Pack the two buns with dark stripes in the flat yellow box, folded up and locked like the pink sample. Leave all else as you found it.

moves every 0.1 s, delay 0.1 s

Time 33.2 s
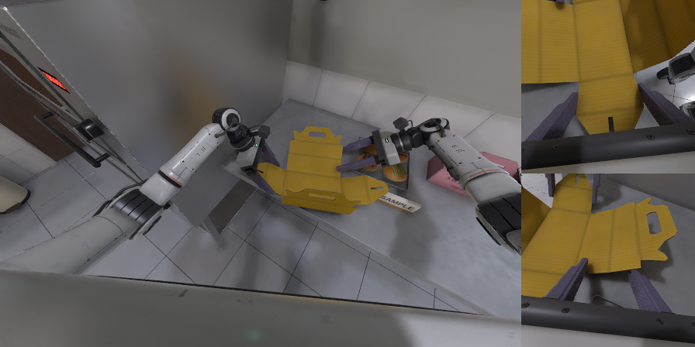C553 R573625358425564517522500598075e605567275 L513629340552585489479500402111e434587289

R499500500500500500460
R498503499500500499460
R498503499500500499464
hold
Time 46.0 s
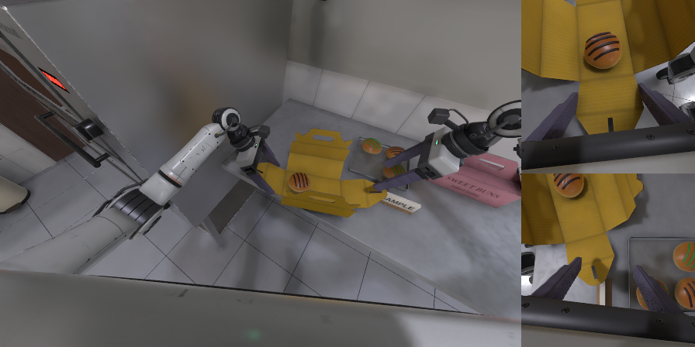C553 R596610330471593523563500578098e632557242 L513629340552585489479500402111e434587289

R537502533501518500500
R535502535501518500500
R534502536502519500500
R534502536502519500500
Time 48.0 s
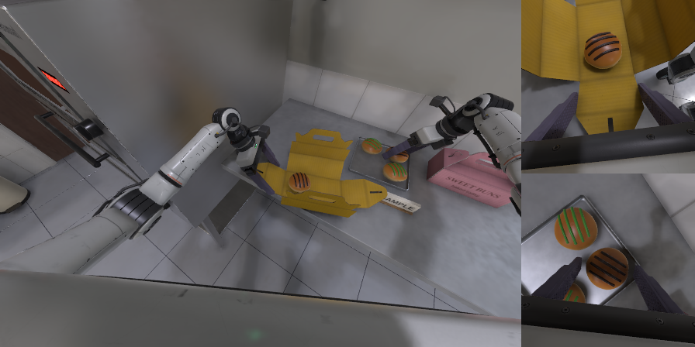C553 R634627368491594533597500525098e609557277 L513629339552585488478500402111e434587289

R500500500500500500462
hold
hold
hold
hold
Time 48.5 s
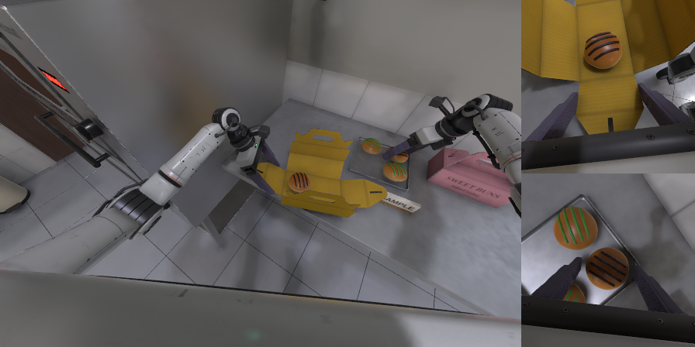C553 R634627368491594533597500525089e609557277 L513629339552585489478500402111e434587289

hold
hold
hold
R500498500
R500489500
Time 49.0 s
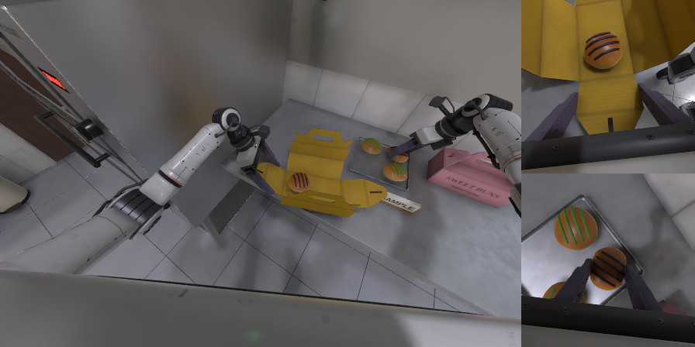C553 R634627368491594533597500525060e609557277 L513629339552585489478500402111e434587289

R500478500
R500467500
R501461500
R500474500
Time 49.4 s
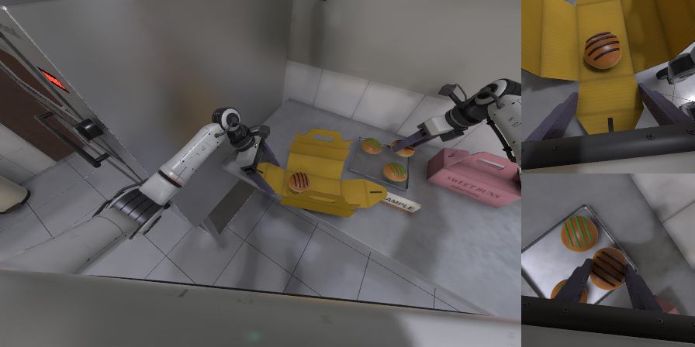C553 R634616368492594533597500525060e612554276 L513629339552585489478500402111e434587289

hold
R500500500
hold
R497499498500499500500
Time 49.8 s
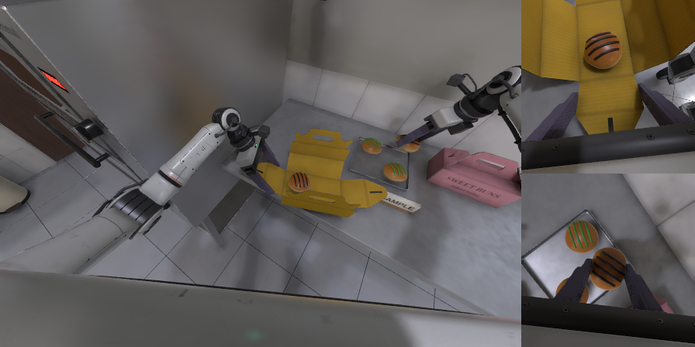C553 R634611368492594533597500525060e613552276 L513629339552585489478500402111e434587289

R488499487500494500500
R478498474500488500500
R473497466500484501500
R469497463500482501500
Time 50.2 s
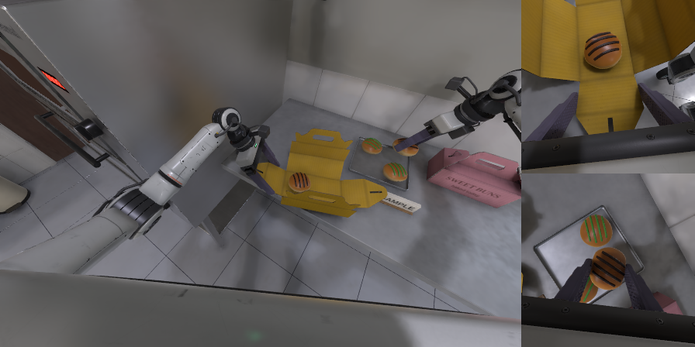C553 R628611360488594532593499537060e619555268 L513629340552585488478500402111e434587289

R467497461500482501500
R466497460499482501500
R466496461499481501500e512502472
R466496461500481501500
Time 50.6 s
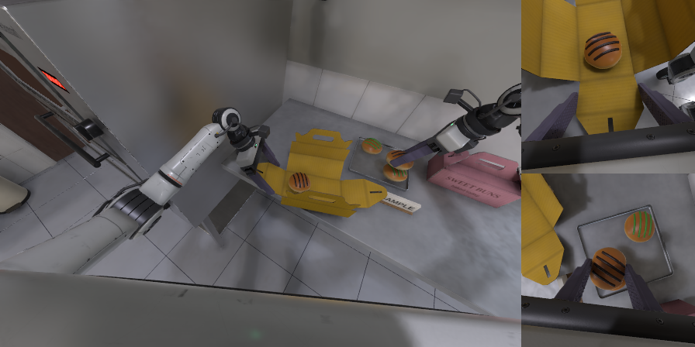C553 R613609344480594528580499560060e628557252 L513629340552585489479500402111e434587289

R464498463500482501500
R459500467499482501500
R454503476499484501500
R450506486499487500500
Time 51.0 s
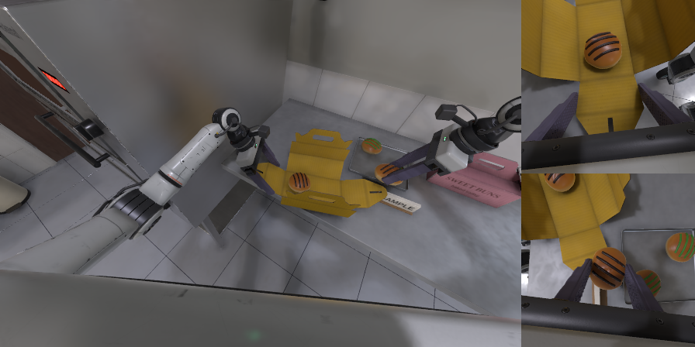C553 R597609329473594521561499579060e632557242 L513629340552585489479500402111e434587289

R448509496499489500500
R448510503500491501500
R449512505500493501500
R450514506500493501500
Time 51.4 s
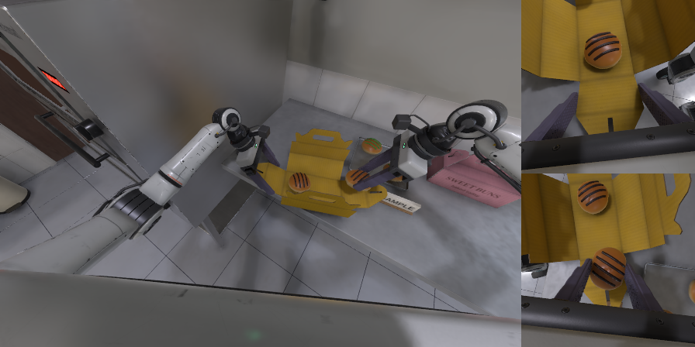C553 R574613327470594517548500588060e627562249 L513629339552585488478500402111e434587289

R458518506500495500500
R471524505500497500500
R483526503
R493522501500500501530
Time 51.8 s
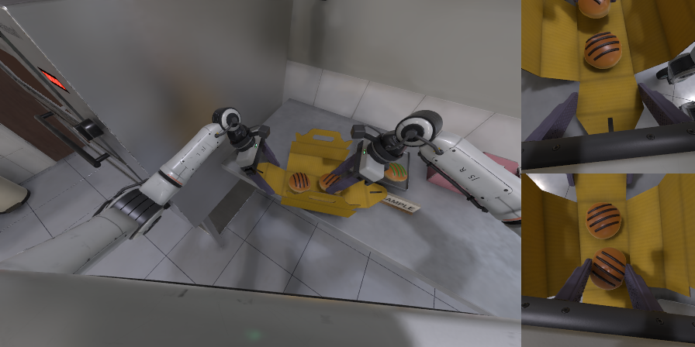C553 R558622330469594514542500591060e619570258 L513629339552585488478500402111e434587289

R498514500
hold
R500501500
hold
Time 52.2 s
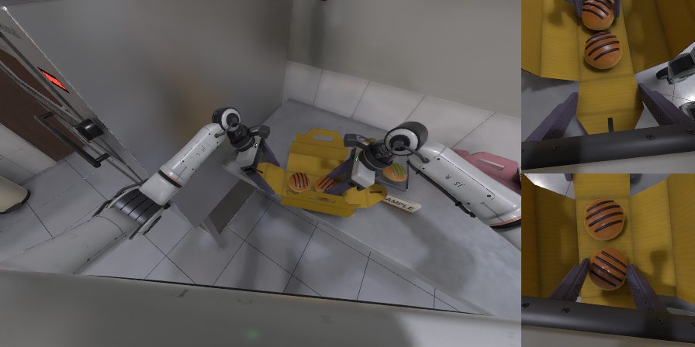C553 R557627330468594514542500591079e618572257 L513629339552585489478500402111e434587289

R501500500500500499500
hold
hold
R501496500
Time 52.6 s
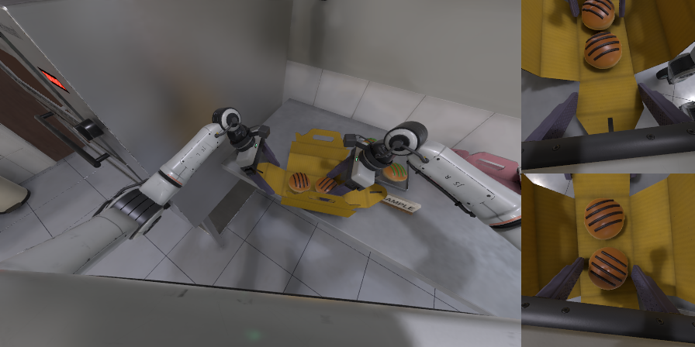C553 R557627330469594514542500591090e618572257 L513629339552585488478500402111e434587289

R506478499501500501500
R514460497501500502538
R525459493502499506500
R532466490504498511500
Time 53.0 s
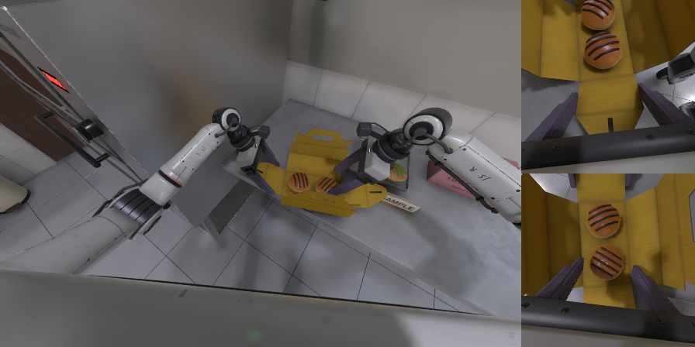C553 R561615329467593516542500591090e621568256 L513629339552585488478500402111e434587289

R536474485506498515500
R535480481507498516500
R522485470506498515500
R506489459505499513500
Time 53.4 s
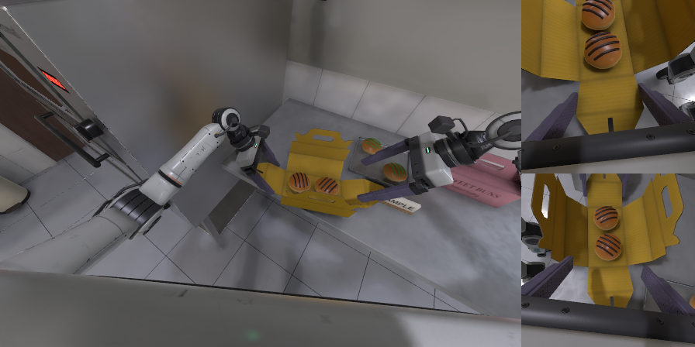C553 R576605321447582523539500592128e632558237 L513629340552585488478500402111e434587289

R487493457505501511500
R474496464504502509500
R462499485501504506500
R458500508500506503500
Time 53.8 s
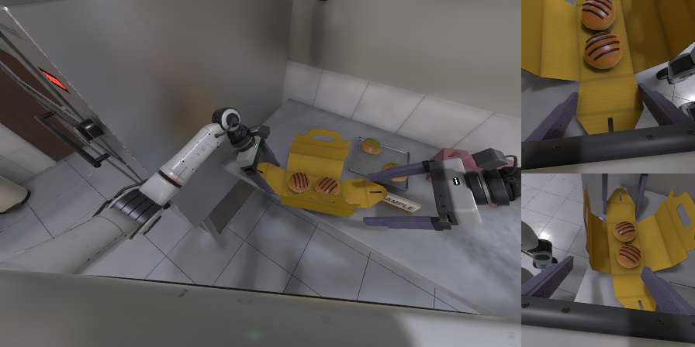C553 R569602305437572529541499591128e638532219 L513629340552585489479500402111e434587289

R475501530500511501500
R499501545500516500500
R513502551500517500500
R519504552500516500500
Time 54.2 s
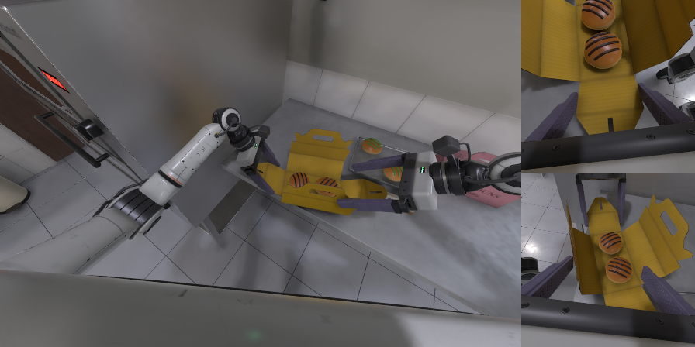C553 R561602319442571541557500582128e636551224 L513629339552585489478500402111e434587289

R520503552500513500500
R516503550500508500500
R508502538501499499500
R499501524501491499500
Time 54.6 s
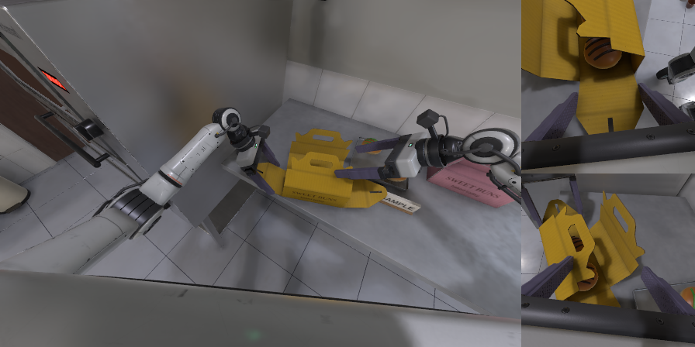C553 R569604341448571548569501573128e630564237 L513629340552585489479500402111e434587289

R494499513501486500500
R491499507500483500500
R490500505500482499500
R489500502501482500500
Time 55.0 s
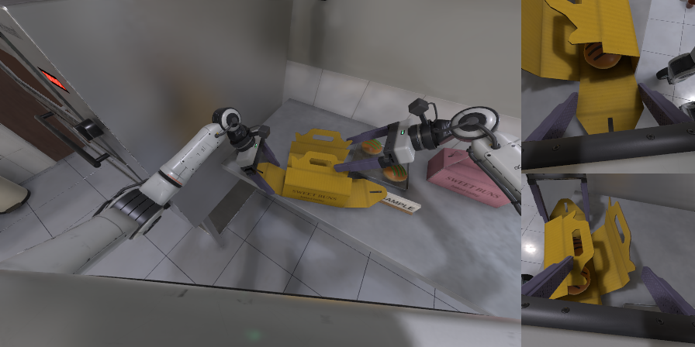C553 R566604347439571535550501587128e624569249 L513629340552585489479500402111e434587289

R487498490501484500500
R486496475500486500500
R484495462500489500500
R484495456500491500500
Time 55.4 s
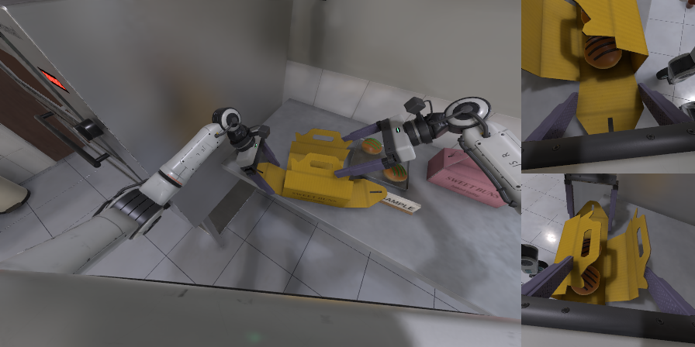C553 R560602340432570520528500596128e621569255 L513629339552585489479500402111e434587289

R490497470
L500500500500501500500
hold
R500500501500499500490
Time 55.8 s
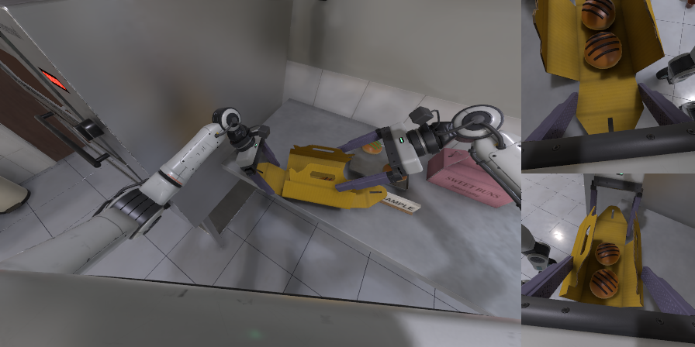C553 R556601330431571516523500597128e625568248 L513629340552585488478500402111e434587289

R499500500500499500490
R500500500500500500460
R500500500500500500490
R500501500500500500490
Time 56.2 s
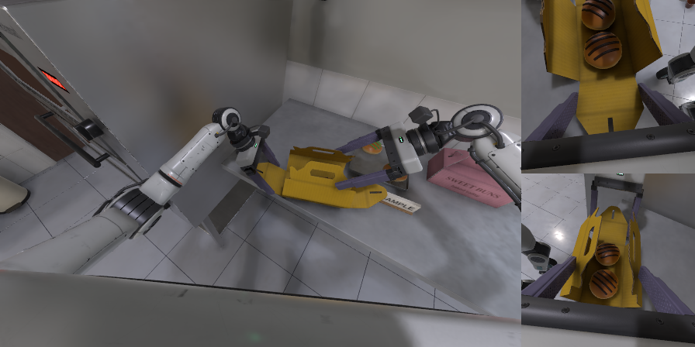C553 R556601330431571516522500598107e625568249 L513629340552585488478500402111e434587289

R500500500500500500490
R500500500500500500490
R500500500500500500490
R500500500500500500490
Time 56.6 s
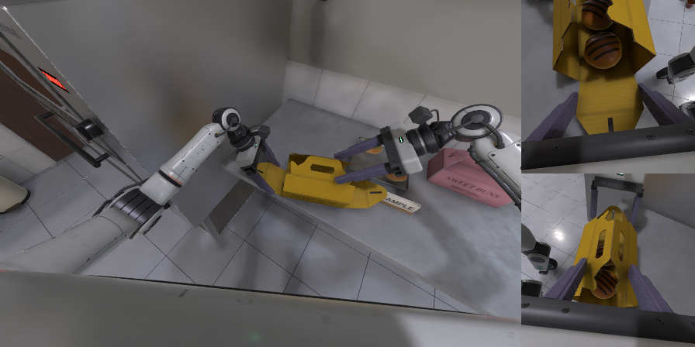C553 R556601330431571516522500598078e625568249 L513629340552585488478500402111e434587289

R500500500500500500490
R500500500500500500490
hold
R500500500500500500490
R500501500500500500490
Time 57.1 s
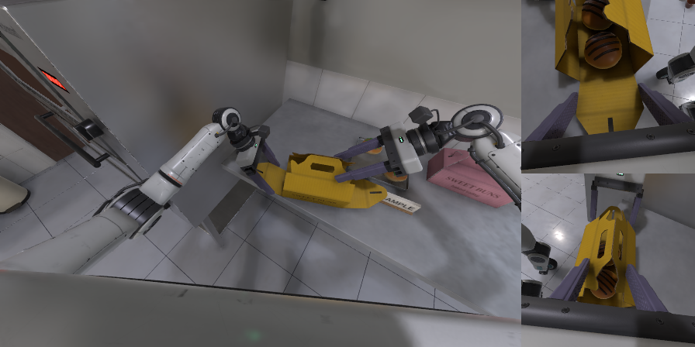C553 R556601330431570516522500598068e625568249 L513629340552585488478500402111e434587289

R500501500500500500490
R500501500499500500490
R500502500499500499490
R500502500500500499490
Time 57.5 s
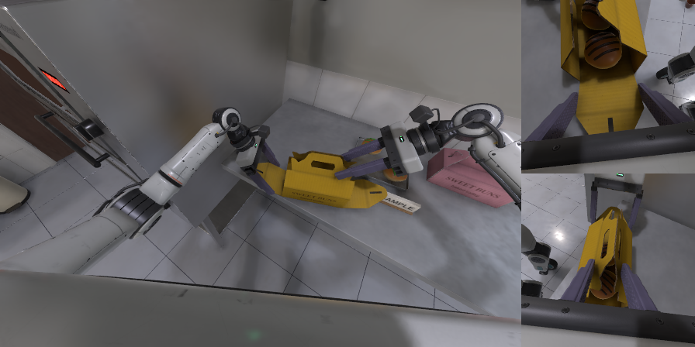C553 R556601330431570516522500598050e625568249 L513629340552585488478500402111e434587289

R500502500500500500490
R500502500500500500490
R500502500500501500490
R500502499500501500490
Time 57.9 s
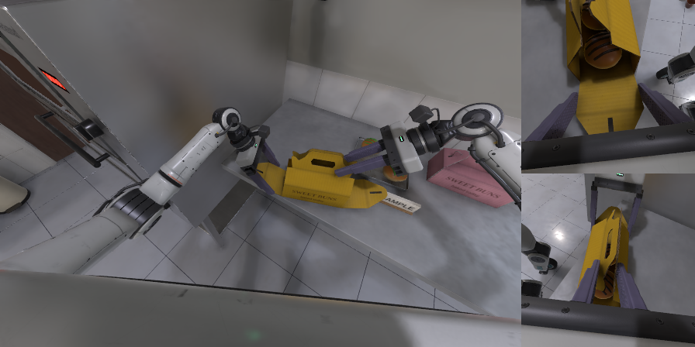C553 R556601330431571516522500598031e624568249 L513629340552585488478500402111e434587289

hold
hold
R500503500499500500490
R500511500
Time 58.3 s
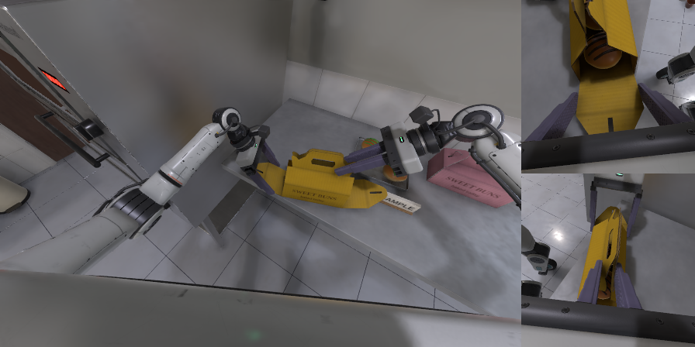C553 R556601330431570516523500597014e625568248 L513629340552585488478500402111e434587289

R500520500500499499494
R500524499
R500523500
R500519499499500500495
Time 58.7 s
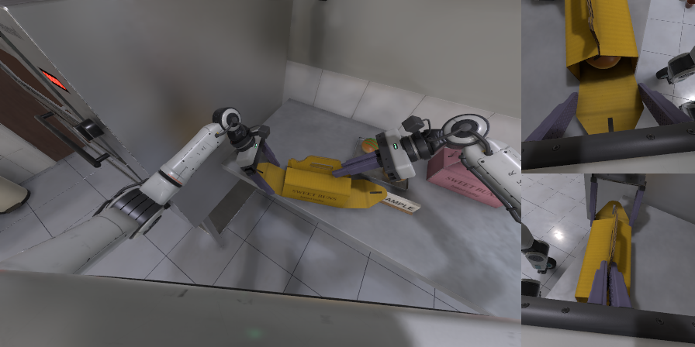C553 R556606330431570516522500598005e624570248 L513629340552585488478500402111e434587289

R500514499
R500509499
hold
hold
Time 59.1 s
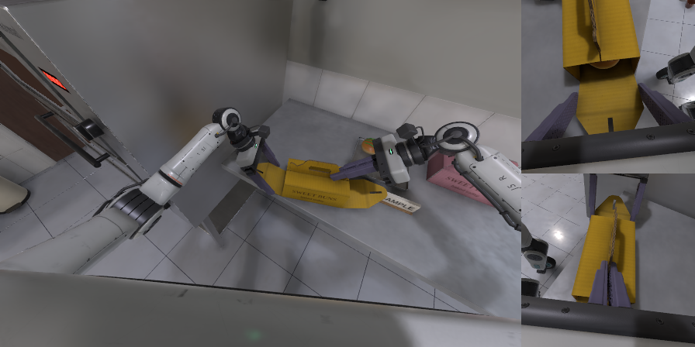C553 R556611330431570516523500597003e624572247 L513629340552585488478500402111e434587289

hold
hold
R500504498 L500500501500500500511
hold
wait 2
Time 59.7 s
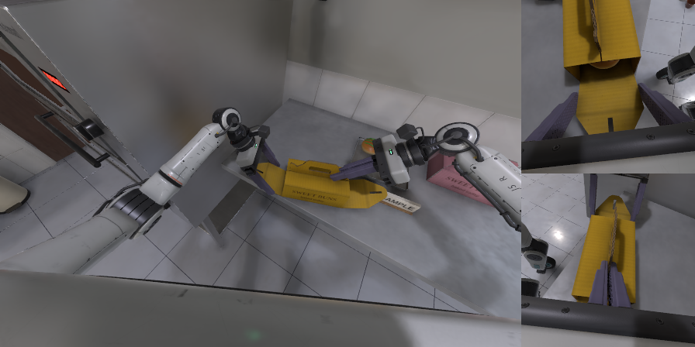C553 R556611330431570516523500597003e624572247 L513629340552585488478500402113e434587289

hold
hold
L499497500500499500500
L493479499500496498500
R500504499 L486463498499492495460
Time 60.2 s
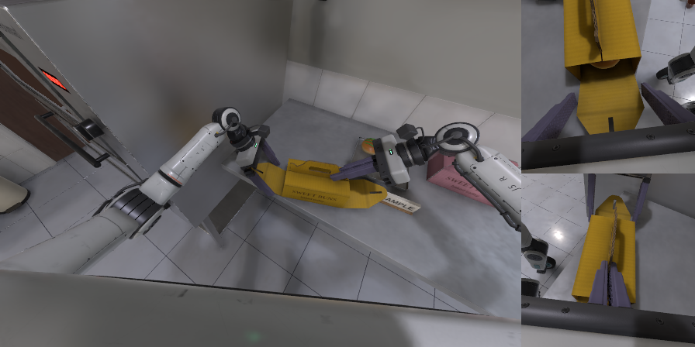C553 R556611330431570516523500597003e624572247 L513628340552585489479500402122e434587289

L483469493500488494460
L483485487500484494460e475520473
L484495484500483493500
L485499484500483493460
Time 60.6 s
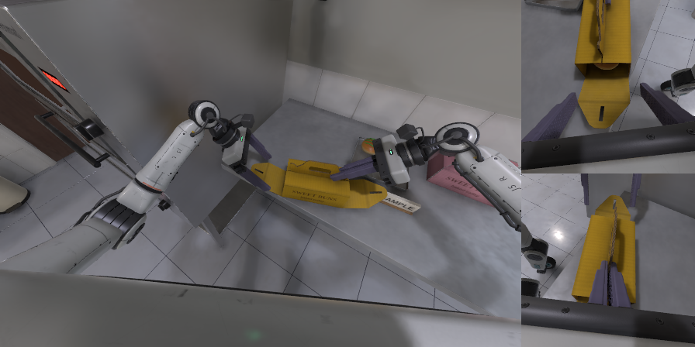C553 R556611330431570516523500597003e624572247 L506616337559580500497502400107e424592283

L485500485500483493460
L485500485500483493460
L485503487501482493460
L486508491501482494460
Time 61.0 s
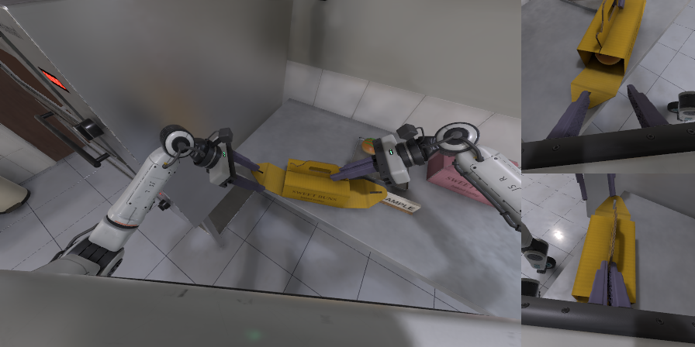C553 R556611330431570516523500597003e624572247 L499615330566573517524501403061e413600266

L488517496501483495472e496513455
L491523504502483495500
L495524517502483496500
L499518528502486497500
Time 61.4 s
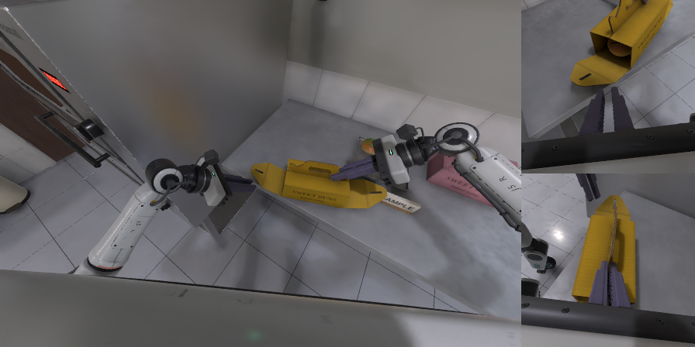C553 R556611330431570516522500597003e624572247 L494622328565567537549500413014e411606246

L507498528500497499500
L513477522499507502500
L517469513499514503500
L519470505499518502500
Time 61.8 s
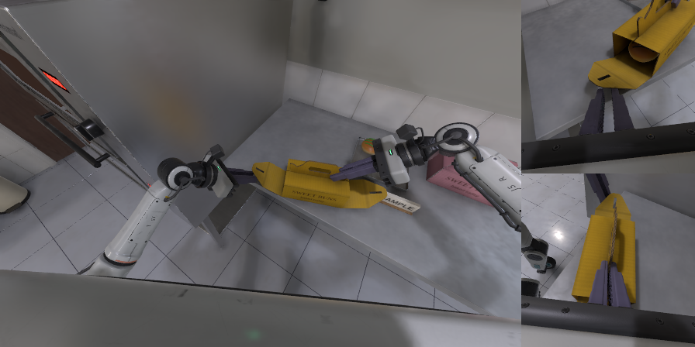C553 R556611330431570516522500597003e624572247 L495623338563565543557500418014e416606253

L518475501499519502500e508485539
L518479499499519501500e511486534
L519483499500519501500
L520486499500519501500
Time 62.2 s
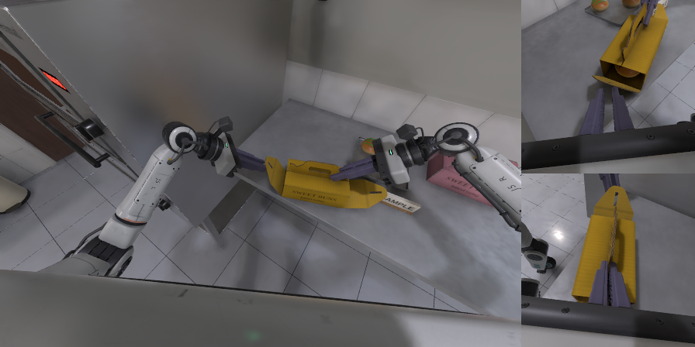C553 R556611330431570516522500597003e624572247 L504610340570568522530500405014e419599271

L521489498500519501500
L522491497500519500500
L522492497500519500500
L522493497500518501500
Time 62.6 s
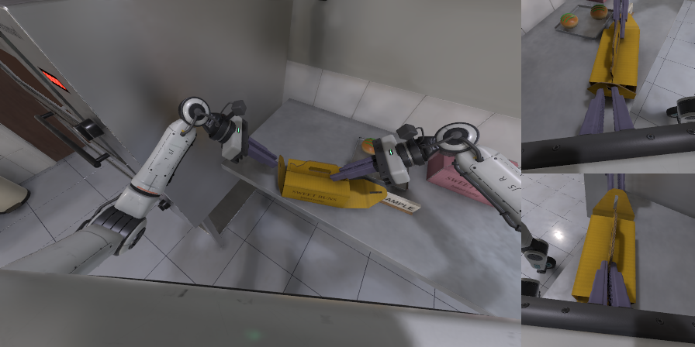C553 R556611330431570516522500597003e624572247 L513605339573569500500500400014e426591283

L519495496500514501500
L516498496500510500500
L514502497500505500500
L512503498e511501500
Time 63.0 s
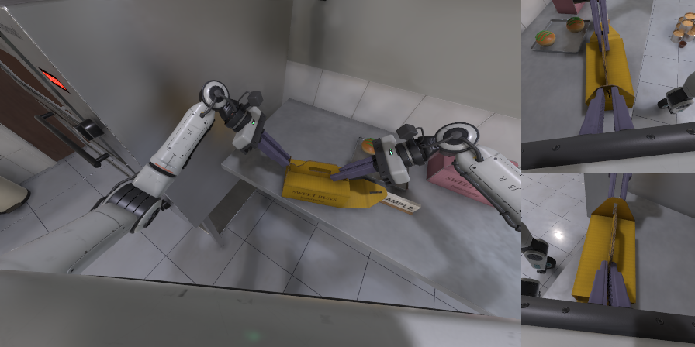C553 R556611330431570516522500597003e624572247 L521603337570569485479500402014e434584292

L508502499
hold
hold
hold
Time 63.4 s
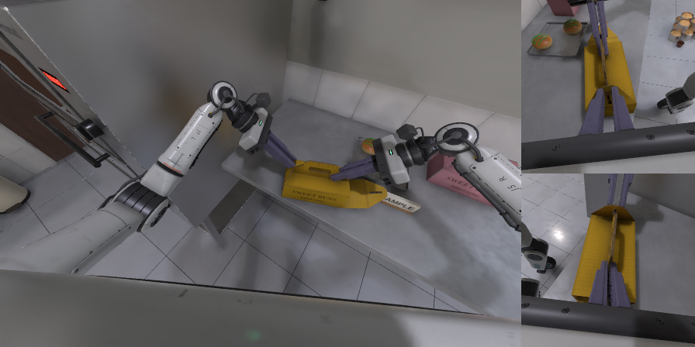C553 R556611330431570516522500597003e624572247 L525603337570570483477500403014e437585292

hold
hold
L501501501
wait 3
L504504499
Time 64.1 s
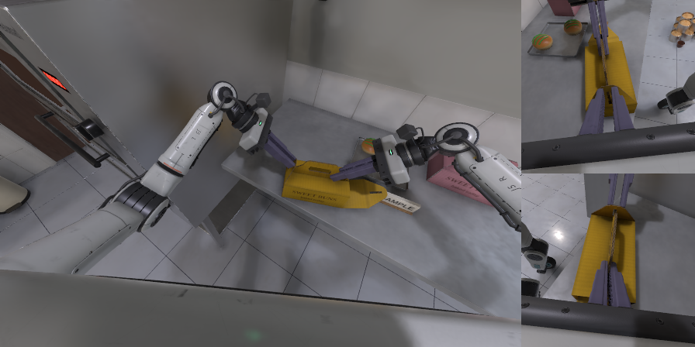C553 R556611330431570516522500597003e624572247 L525603337570569483477500403014e437585292

L508506499500499500500
L509507499
L507506499
L505505499
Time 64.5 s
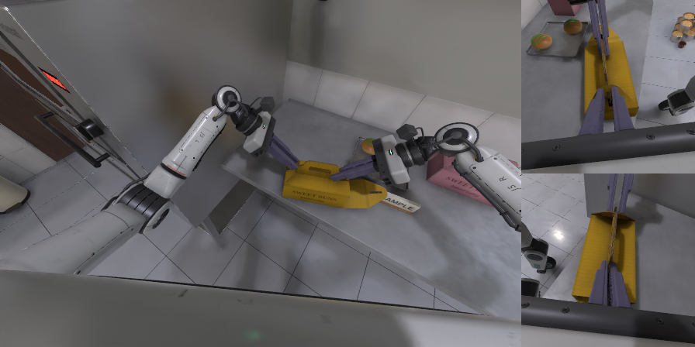C553 R556611330431570516522500597003e624572247 L528605336570569484478500403014e439585291

L504504500
hold
L502503500
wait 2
R500501499 L501501500
R500498499500500499521 L500500501
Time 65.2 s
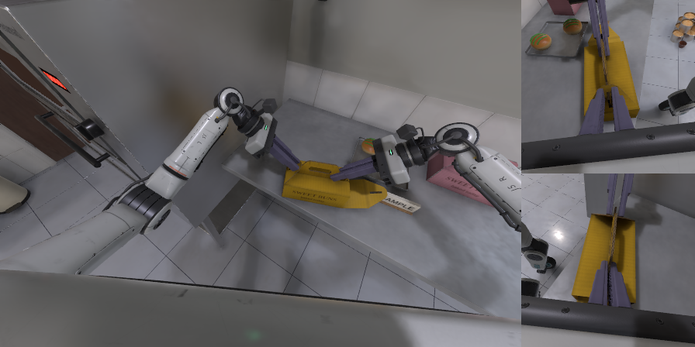C553 R557611330431570516523500597003e624572247 L529606336570570484478500403014e439586291

R500497499 L499500501
hold
hold
hold
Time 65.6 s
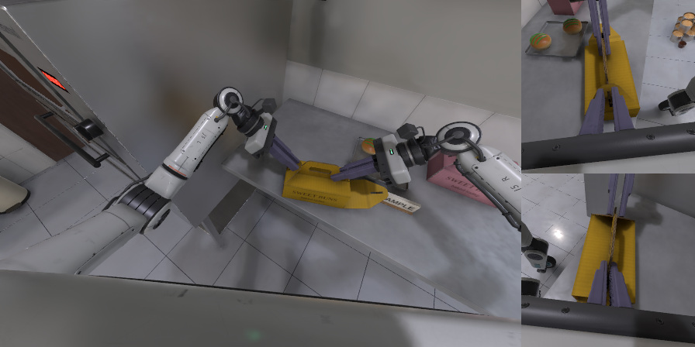C553 R556610329431571516523500597016e624571247 L528606336570570484478500403014e439585291

hold
R503500500
R521498496500501501500
R540497491500503501500
